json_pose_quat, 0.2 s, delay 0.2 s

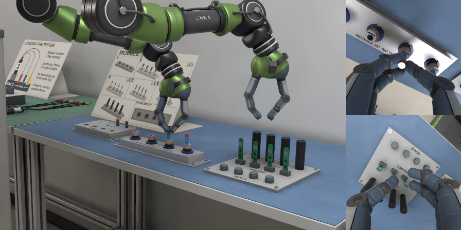R 473 -385 168, -9 1 -100, -65 75 7, 15, tips 0 -16 145, 12 16 147, -12 16 147. L 454 -87 85, -15 3 -99, 42 -90 -9, 0, tips 0 9 145, 12 -10 147, -12 -4 145. Base. Camera -533 -1002 388, 72 66 -20, 68 -73 2
{"right": {"position": [0.473, -0.385, 0.168], "rotation": [0.039, 0.350, -0.936, -0.022], "gripper": 0.015, "thumb": [0.000, -0.016, 0.145], "index": [0.012, 0.016, 0.147], "middle": [-0.012, 0.016, 0.147]}, "left": {"position": [0.454, -0.087, 0.085], "rotation": [0.031, -0.973, -0.218, 0.069], "gripper": 0.000, "thumb": [0.000, 0.009, 0.145], "index": [0.012, -0.010, 0.147], "middle": [-0.012, -0.004, 0.145]}, "base": [0.000, 0.000, 0.000]}

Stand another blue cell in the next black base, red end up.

{"right": {"middle": [-0.012, 0.015, 0.146]}, "left": {"position": [0.449, -0.090, 0.078], "rotation": [0.043, -0.974, -0.221, 0.004], "thumb": [0.000, 0.004, 0.143], "index": [0.012, -0.002, 0.144], "middle": [-0.012, -0.005, 0.145]}}
